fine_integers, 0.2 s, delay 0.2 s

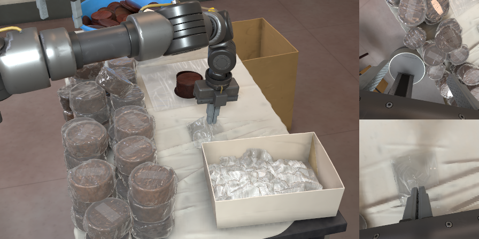R 606 -416 794, 0 15 -99, 74 -67 -10, 2. L 454 -57 1079, 0 0 -100, 0 -100 0, 110. Camera -423 -1016 1617, 68 47 -57, 54 -84 -4
60593,-41555,79359,-27485,-12117,-828,151,45363,-5714,107880,-31410,9,7,11000

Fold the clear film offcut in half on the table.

60969,-42099,78778,-27460,-11679,-1405,46,45355,-5729,107883,-31413,12,4,11000
